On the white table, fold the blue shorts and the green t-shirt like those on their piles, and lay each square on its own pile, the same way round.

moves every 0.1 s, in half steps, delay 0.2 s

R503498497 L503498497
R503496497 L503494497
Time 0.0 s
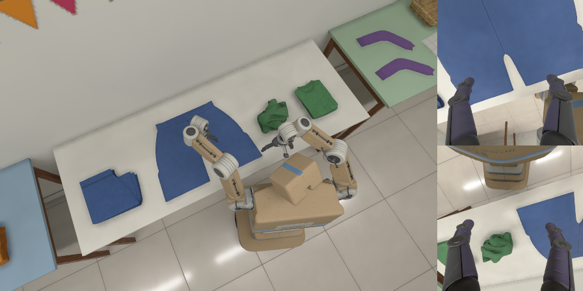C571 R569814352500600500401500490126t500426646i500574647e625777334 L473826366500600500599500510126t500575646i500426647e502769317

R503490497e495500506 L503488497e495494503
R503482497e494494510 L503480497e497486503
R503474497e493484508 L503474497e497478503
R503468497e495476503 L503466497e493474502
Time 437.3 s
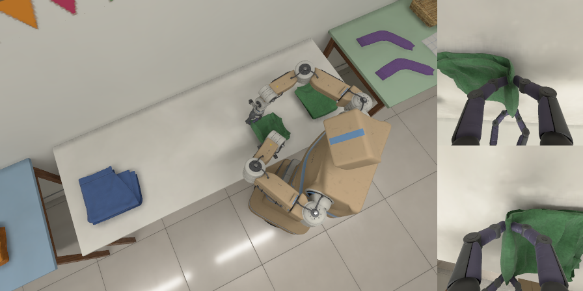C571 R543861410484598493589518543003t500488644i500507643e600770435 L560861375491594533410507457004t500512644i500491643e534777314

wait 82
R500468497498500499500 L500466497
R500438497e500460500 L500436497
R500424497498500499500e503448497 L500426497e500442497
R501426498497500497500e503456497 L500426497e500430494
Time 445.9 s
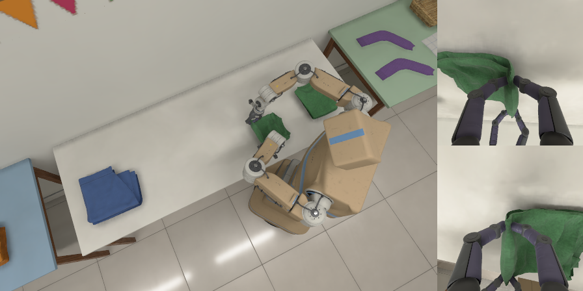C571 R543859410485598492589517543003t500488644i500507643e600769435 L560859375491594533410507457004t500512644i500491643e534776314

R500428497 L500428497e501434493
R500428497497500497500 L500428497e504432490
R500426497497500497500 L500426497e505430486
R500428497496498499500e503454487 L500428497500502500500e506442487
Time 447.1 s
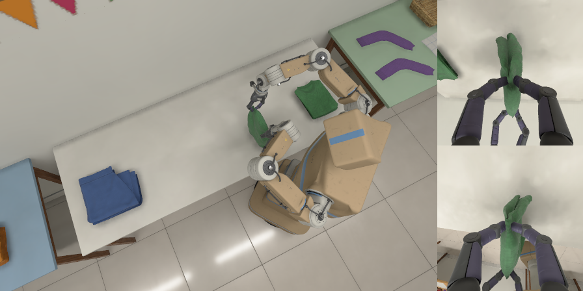C571 R543814409488598484590517540003t500488644i500507643e605740430 L558814374491594534409506460004t500512644i500491643e538737306

R510474501496522502500 L478474491499524507500
R508474499496522502500 L478474491499524507500
R508476499494522500500 L480476493499522507500
R506476500494522500500e512490505 L476476494498522509500
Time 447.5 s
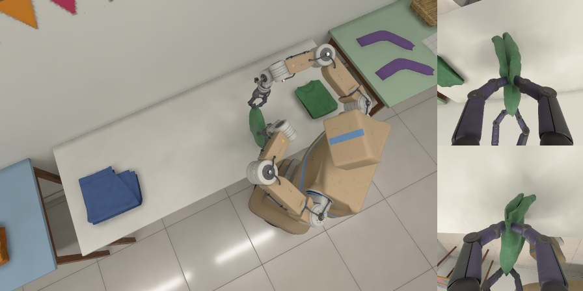C571 R544809410484597483595520524003t500488644i500507643e609737433 L553809373493594534403501476004t500512644i500491643e537735301

R493484502497522503500e507488498 L462484501499522510500
R478492504499522507500 L448492505502522513500
R470496503501522508500 L440496508502522515500
R469496502499522510500 L437496511504522517500
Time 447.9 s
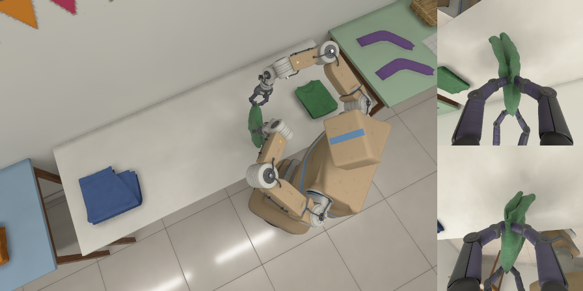C571 R544805411480596483597521507003t500488644i500507643e612734434 L547805373493594534400495493004t500512644i500491643e536732298

R470496503499522510500 L440496511504522517500
R470496503502522510500i500474486 L441496509504522517500
R470496503502522510500 L441496509505524515500
R469496502499522510500 L440496508505524515500i500527485
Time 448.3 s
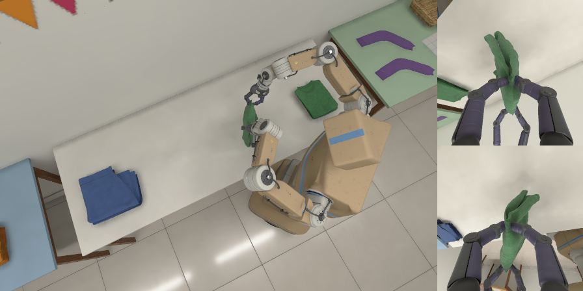C571 R537805412471595486596528491003t500488644i500507643e611736434 L533805375488592538402483510003t500512644i500492643e534733296

R469496505499522510500t500521489 L438496510504522517500
R469496505501524508500 L440494511504522517500
R470496503501524508500 L441494509504522517500
R470496503501522511500i500474485 L440496508504522517500
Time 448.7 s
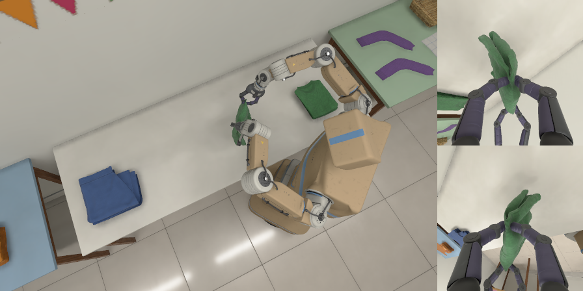C571 R529805414463593492591534475002t500488645i500507643e608737432 L519804378485589543408472526003t500512644i500492643e532735294

R470496503501522511500 L441496509505522515500
R469496505502520510500 L441496512505522515500
R464496514502514510500 L446496516504514514500
R459498520505506510500 L453496523505504512500
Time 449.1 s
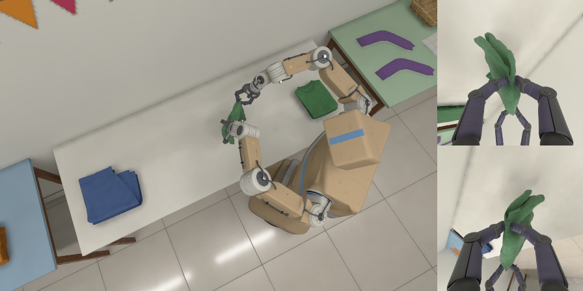C571 R522804415456590499583540460002t500487645i500507643e605739430 L505804381483586547417461540003t500512644i500492643e531737294

R456498525506500511500 L456498525506500511500
R458496524506498511500 L456498525508500512500
R459498525506500511500 L458496524508500512500
R458498524505502512500 L459496522506498511500
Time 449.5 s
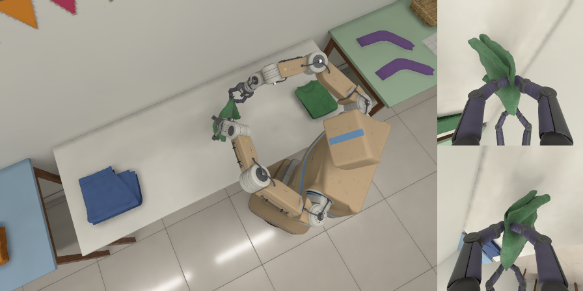C571 R512804419450587504577547457002t500487645i500506643e601741426 L493804386478583551423453544003t500512644i500492643e531741298

R458496524505500512500 L458496524506498511500
R460498524506500511500 L459498522506500511500
R477498514 L475498513
hold
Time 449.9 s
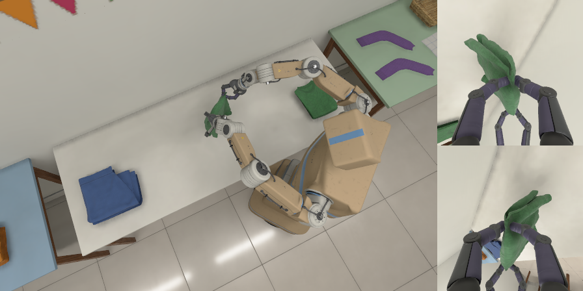C571 R502804425444582507574554459002t500487645i500506643e597745422 L483804392472579555427445541003t500512644i500493643e532745304

hold
R505496497500500503500
hold
hold
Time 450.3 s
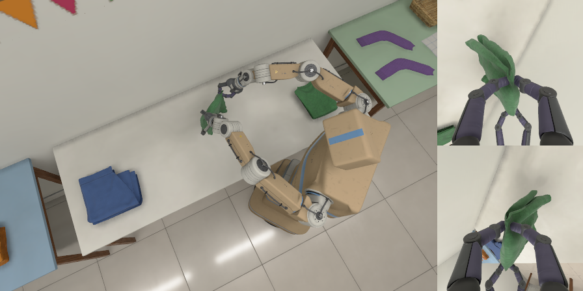C571 R498804427442581509572556460002t500487645i500506642e595746420 L480804394470577556429443540003t500512644i500493643e533747307

hold
hold
L507496495
hold
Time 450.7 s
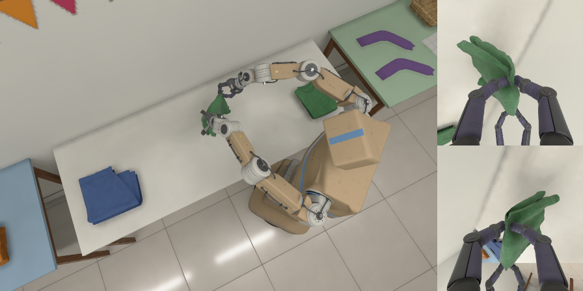C571 R498804427441580509572557460002t500487645i500506642e596746420 L480804394470577556429443540003t500512644i500493643e533747307

L505498494
hold
hold
hold
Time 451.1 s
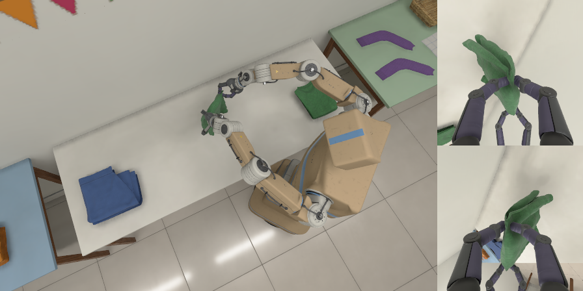C571 R498804427441580509572557460002t500487645i500506642e596746420 L480804393470577556429443540003t500512644i500493643e533747306

hold
hold
hold
hold
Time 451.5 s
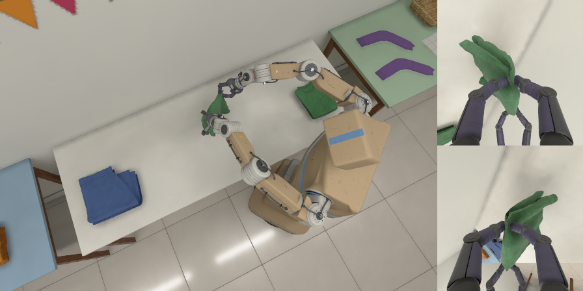C571 R498804427441580509572557460002t500487645i500506642e596746420 L480804393470577556429443540003t500512644i500493643e533747306

hold
hold
hold
hold
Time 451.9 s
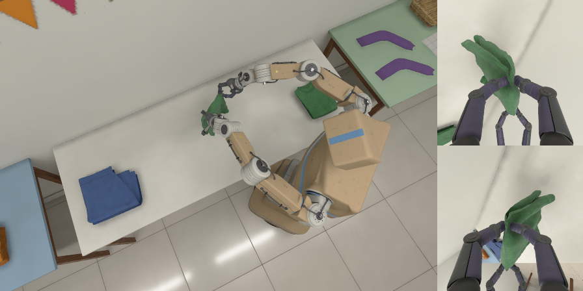C571 R498804427441580509572557460002t500487645i500506642e596746420 L480804393470577556429443540003t500512644i500493643e533747306

hold
hold
hold
hold
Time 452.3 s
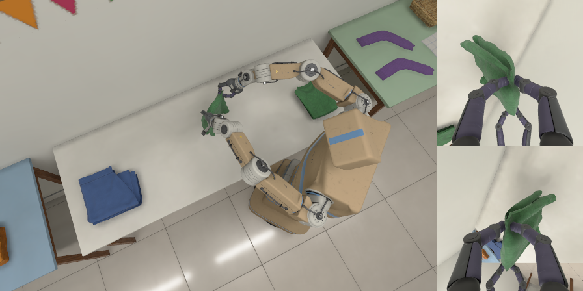C571 R498804427441580509572557460002t500487645i500506642e596746420 L480804393470577556429443540003t500512644i500493643e533747306

hold
B498497495
B492489484
B486480471
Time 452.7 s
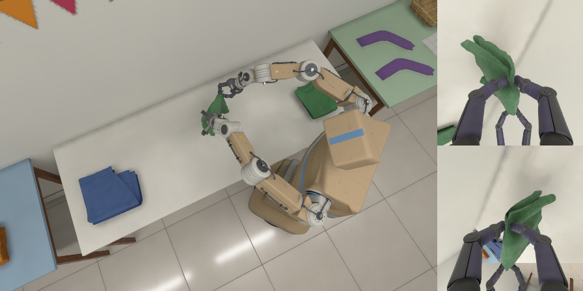C571 R498804427441580509572557460002t500487645i500506642e596746420 L480804393470577556429443540003t500512644i500493643e533747306

B480473459
B474466448
B469461439
L502498494 B464456431
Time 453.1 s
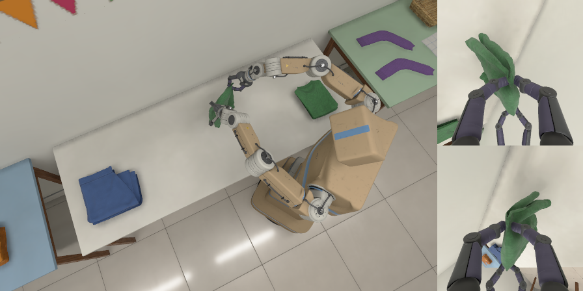C571 R515804441442580514568557455002t500487645i500506642e613746427 L494804409475577559432443546003t500512644i500493643e541747318

B463454428
B462452425
B462453425
B464455430
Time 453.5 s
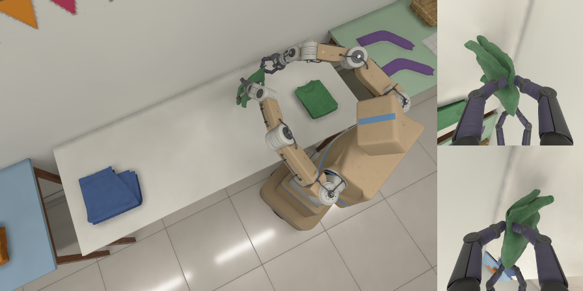C571 R563804469446580525558557442002t500487645i500506642e655746436 L536804442487577562443443559003t500512644i500492643e563747343

B466457434
B471463443
R500498494501502498500 B477470453
B483477465
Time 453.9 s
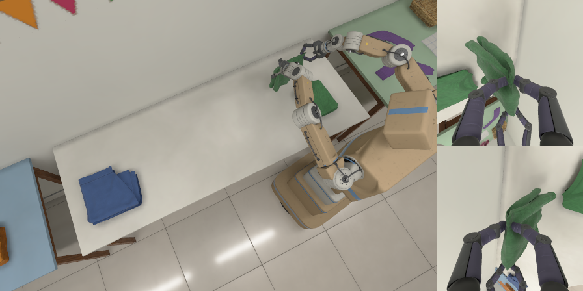C571 R619804489452580536544557431002t500487645i500506643e702746437 L587804468500577564456443569003t500512644i500492643e592747366

B489485477
B495494491
hold
hold
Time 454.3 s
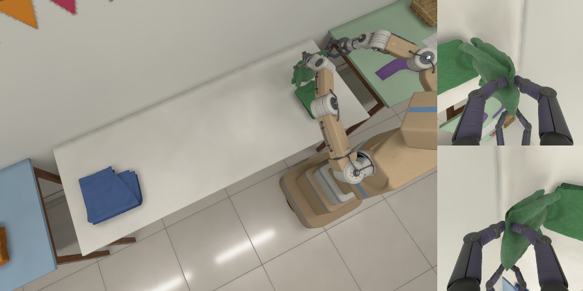C571 R650804494457580541536557426002t500487645i500506643e725746432 L616804477507577563464443574003t500512644i500492643e609747375

hold
hold
hold
hold
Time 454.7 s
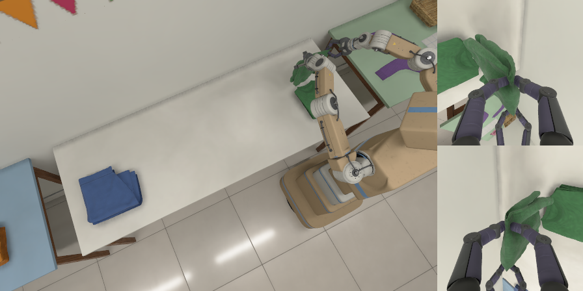C571 R650804494457580541536557426002t500487645i500506643e726746432 L616804477508577563464443574003t500512644i500492643e609747375

hold
hold
hold
hold
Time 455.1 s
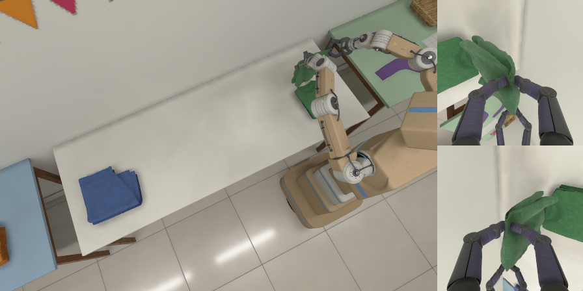C571 R650804494457580541536557426002t500487645i500506643e726746432 L616804477508577563465443574003t500512644i500492643e609747375

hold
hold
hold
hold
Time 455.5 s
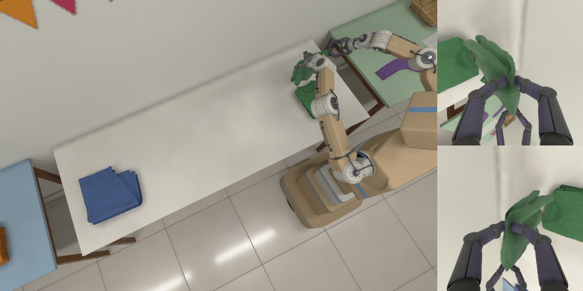C571 R650804494457580541536557426002t500487645i500506643e726746432 L616804477508577563465443574003t500512644i500492643e609747375

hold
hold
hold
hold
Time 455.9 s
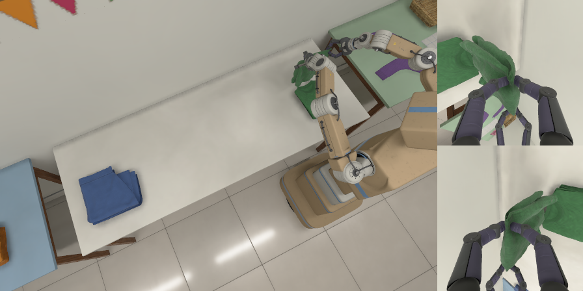C571 R650804494457580541536557426002t500487645i500506643e726746432 L616804477508577563465443574003t500512644i500492643e609747375

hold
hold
R499506504503498503500 L499506502504498501500
R495514512506498502500 L493516508506498502500
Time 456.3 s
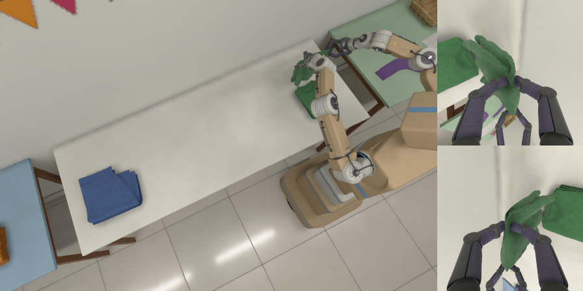C571 R650804494457580541536557426002t500487645i500506643e726746432 L616804477508577563465443574003t500512644i500492643e609747375

R494518513507498504500 L492520509507498504500
R491518513507496504500 L492520509507496504500
R494518513507496504500 L492518509507496504500
R494518510507498504500 L492520509507498504500
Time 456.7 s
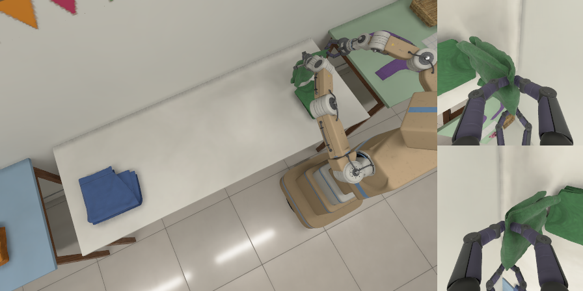C571 R649807497455578543536560429002t500487645i500506643e726749433 L614807479505575566465440571003t500512644i500492643e608750376

R496518507506500505500 L495518503506498502500
R499518502505500504500 L497518500504498501500t500479489
R502518501 L500520500504500501500
R500518500503500503500 L500518500503500503500
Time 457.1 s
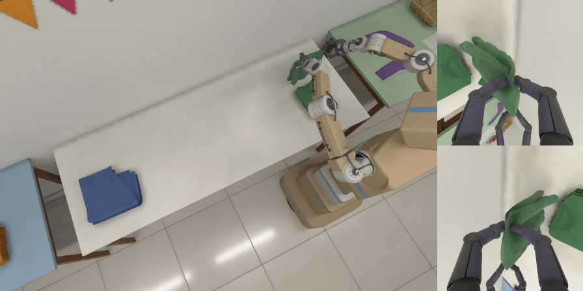C571 R647811500452575546536564432002t500487645i500506642e726753435 L613811482502572570464436568003t500512644i500492643e608753376

R500520500503500503500 L498518499503500503500
R501518498503500503500 L500518497
R504514495 L501516493
R506512490 L505512488
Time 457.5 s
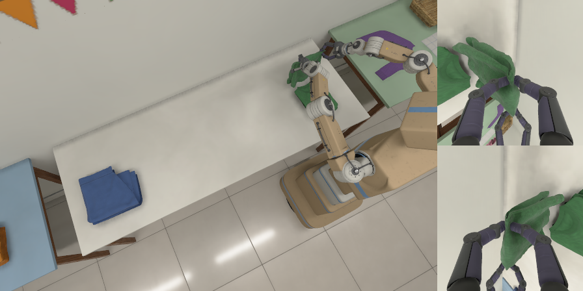C571 R646816501451573547535566434002t500487645i500506642e726756436 L612816483501570571465434566003t500512644i500493643e607756377

R506512487 L506512487
R508512485 L506512487
R510508482 L507508483
R513504477 L511504475
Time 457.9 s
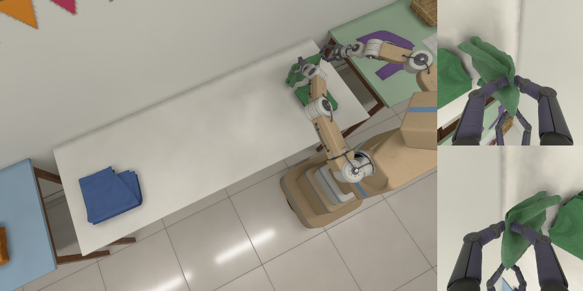C571 R647820500451573548535567434002t500487645i500506642e728758437 L613820482501570571465433566003t500512644i500493643e605758377

R513502474 L513502474
R515504474 L512504471
R515504474 L514504472
R513502474 L513502474
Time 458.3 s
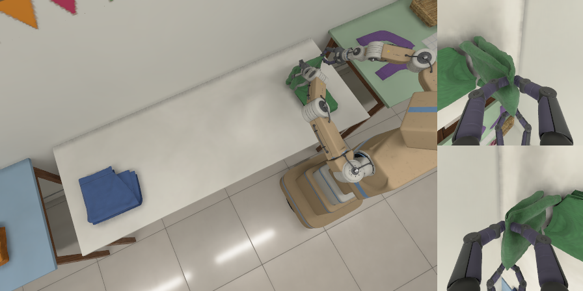C571 R649822496451572548534567434002t500487645i500506642e733757439 L615822478501570571465433566003t500512644i500493643e602757375

R514504472 L513504474
R514506472 L514504472
R515504474 L514504472
R515504471 L514506472
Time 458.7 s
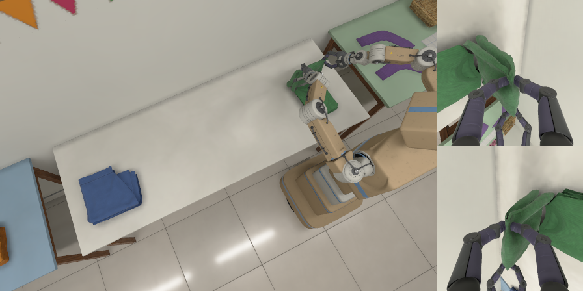C571 R652823491451572548534567434002t500487645i500506642e737756440 L617823473501570572465433566003t500512644i500493643e598756373

R514506472 L514508472
R514506472 L515506471
R514506472 L515506471
R515504474 L513506474
